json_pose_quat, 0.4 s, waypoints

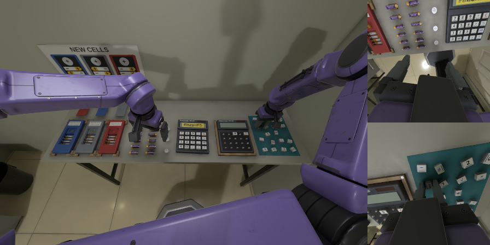R 441 -482 20, 0 0 -100, -18 -98 0, 23. L 408 44 182, 0 0 -100, -50 -87 0, 94. Base. Camera 120 -15 649, 55 -12 -83, -21 -98 0
{"right": {"position": [0.441, -0.482, 0.020], "rotation": [0.001, 0.996, -0.089, -0.001], "gripper": 0.023}, "left": {"position": [0.408, 0.044, 0.182], "rotation": [0.001, 0.966, -0.259, -0.001], "gripper": 0.094}, "base": [0.000, 0.000, 0.000]}

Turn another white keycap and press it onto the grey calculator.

{"right": {"position": [0.441, -0.482, 0.028], "gripper": 0.000}, "left": {"position": [0.409, 0.043, 0.182], "rotation": [0.001, 0.967, -0.255, -0.002]}, "base": [0.000, 0.000, -0.001]}
